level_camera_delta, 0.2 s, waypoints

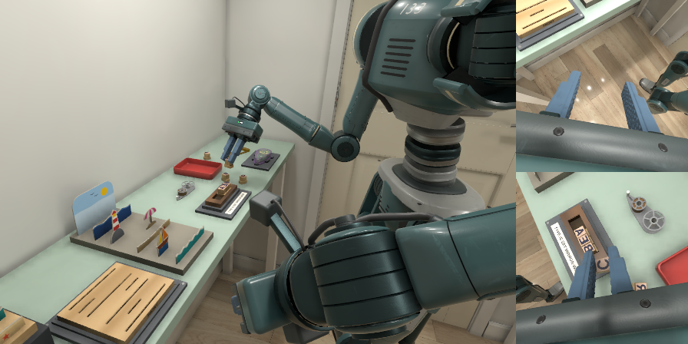R -69 332 829, -38 76 -52, -81 -1 58, 17. L 21 303 288, -29 74 61, 90 0 43, 52. Base. Camera 438, 2 41 91, 100 -5 0

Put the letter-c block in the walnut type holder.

R491504453500483500483 L500500501 B500500500
